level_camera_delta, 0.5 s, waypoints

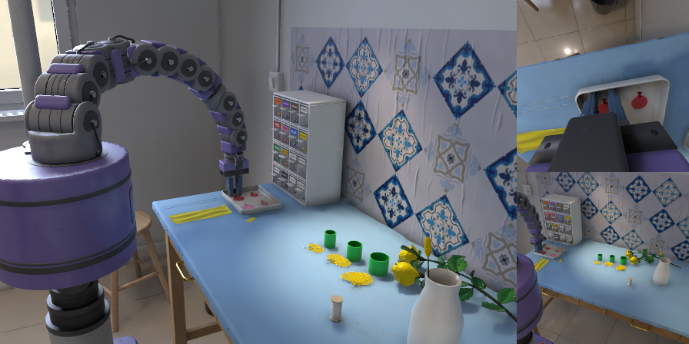R -86 585 1504, 0 100 0, 91 -1 42, 22. Base. Camera 601, 0 32 95, 100 0 0

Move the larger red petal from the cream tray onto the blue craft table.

R500500500501500500485 B500500500
